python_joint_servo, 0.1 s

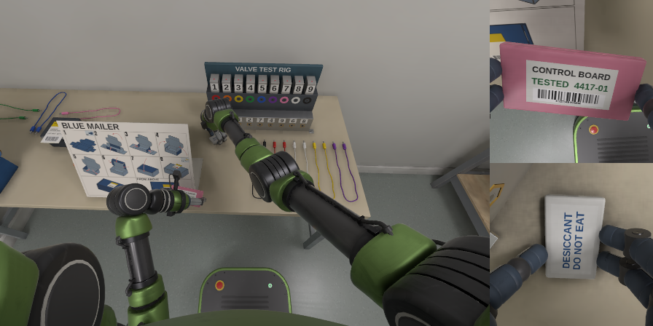R joints -29 49 36 11 -46 157, 708 131 819, 5 -5 -100, -70 -72 0, 40, tips 0 -28 145, 12 30 147, -12 27 146. L joints 13 -21 142 45 -106 76, 385 201 903, 47 0 -88, -15 -98 -8, 105, tips 0 60 146, 12 -62 147, -12 -62 147. Torso joints 585. Base. Head 0 58. Camera 102 2 1576, 53 0 -85, 0 -100 0
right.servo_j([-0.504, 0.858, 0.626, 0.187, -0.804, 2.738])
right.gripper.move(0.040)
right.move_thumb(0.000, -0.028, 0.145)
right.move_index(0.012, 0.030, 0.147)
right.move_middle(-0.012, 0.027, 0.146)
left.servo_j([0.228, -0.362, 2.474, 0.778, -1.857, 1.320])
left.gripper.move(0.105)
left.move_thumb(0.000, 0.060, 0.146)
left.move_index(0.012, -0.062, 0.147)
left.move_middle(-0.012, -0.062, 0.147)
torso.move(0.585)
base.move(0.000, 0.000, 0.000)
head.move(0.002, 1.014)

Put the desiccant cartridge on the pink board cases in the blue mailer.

right.servo_j([-0.489, 0.702, 1.017, 0.176, -1.053, 2.732])
right.gripper.move(0.025)
right.move_thumb(0.000, -0.018, 0.143)
right.move_index(0.012, 0.019, 0.145)
right.move_middle(-0.012, 0.021, 0.145)
left.servo_j([0.228, -0.363, 2.476, 0.778, -1.857, 1.321])
left.gripper.move(0.090)
left.move_thumb(0.000, 0.051, 0.147)
left.move_index(0.012, -0.052, 0.148)
left.move_middle(-0.012, -0.054, 0.148)
head.move(-0.001, 1.013)
